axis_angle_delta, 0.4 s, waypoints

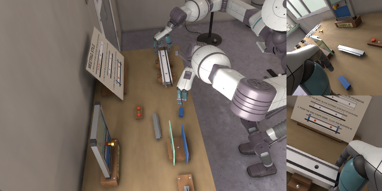R 709 -370 61, 1 22 -98, 100 -1 1, 33, tips 14 20 152, 22 91 155, 9 56 79. L 645 107 105, 1 0 -100, -46 -89 0, 48, tips 21 -11 153, 21 -104 155, 9 -54 93. Base. Camera 810 964 1024, 3 -70 -71, -99 5 -10

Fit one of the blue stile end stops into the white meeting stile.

right position: 0.0 0.4 0.0; rotation: 0.74 0.41 0.53 0.1; gripper: 3.5; thumb: 0.1 -0.2 0.0; index: 0.0 0.3 0.0; middle: 0.0 0.0 0.0
left position: 0.0 0.1 0.0; gripper: 4.8; thumb: 0.0 0.0 0.0; index: 0.0 0.0 0.0; middle: 0.0 0.0 0.0
base: 0.0 0.0 0.0
